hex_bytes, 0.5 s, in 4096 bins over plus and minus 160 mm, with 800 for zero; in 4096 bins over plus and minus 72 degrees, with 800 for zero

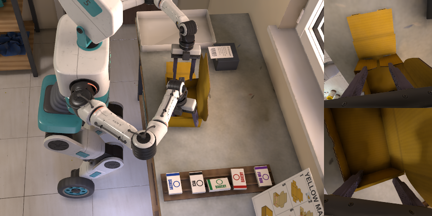R 221 1567 976, 27 96 1, 91 -25 -34, 92. L 210 1533 1199, 1 96 -28, 100 -1 0, 65. Base. Camera 1613, 6 83 55, 100 -7 0

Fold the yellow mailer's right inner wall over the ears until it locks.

86E84868B6FA83F7524797FB7F77FA8017FA7F468B800800800
